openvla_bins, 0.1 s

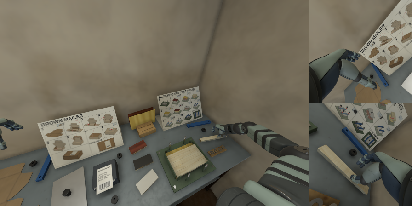R 464 233 780, -2 80 60, -20 -60 78, 33, tips 13 17 104, 20 62 105, 5 63 105, -8 34 55. L -574 135 415, 0 80 60, 38 56 -74, 81, tips 13 10 103, 18 -89 104, 3 -89 105, -11 -90 102. Base. Head -22 37. Camera 717, 0 -80 -60

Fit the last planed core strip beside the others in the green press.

128 131 130 128 129 127 106 128 128 128 128 128 128 128 128 128 128 128 128 128 128 128 128 128 128 255 128 128 128 128 128 128 128 128 128 128 128 128 128 128 128 128 128
